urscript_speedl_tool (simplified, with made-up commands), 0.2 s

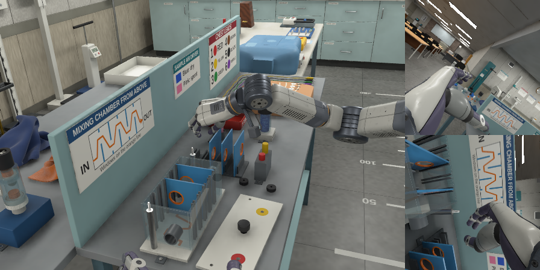R -12 491 999, -21 77 60, -98 -11 -19, 20, tips 14 29 125, 24 65 126, 6 65 125, -10 40 66, -21 39 60. L -31 307 296, -25 3 97, 92 31 23, 96, tips 15 12 123, 21 -106 124, 4 -106 125, -13 -107 122, -28 -104 102. Base. Camera 674, -2 45 89, 100 4 0

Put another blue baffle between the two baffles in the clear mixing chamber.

right: speedl(in_tool([-0.108, -0.065, 0.073, 0.52, -0.08, 0.52]), a=5)
right: rq_move(201)
right: set_thumb([0.000, 0.000, 0.000])
right: set_index([0.000, 0.000, 0.000])
right: set_middle([0.000, 0.000, 0.000])
right: set_ring([0.000, 0.000, 0.000])
right: set_little([0.000, 0.000, 0.000])
left: speedl(in_tool([0.000, 0.000, 0.000, 0.00, 0.00, 0.00]), a=5)
left: rq_move(0)
left: set_thumb([0.000, 0.000, 0.000])
left: set_index([0.000, 0.000, 0.000])
left: set_middle([0.000, 0.000, 0.000])
left: set_ring([0.000, 0.000, 0.000])
left: set_little([0.000, 0.000, 0.000])
set_base([0.000, 0.000, 0.00])
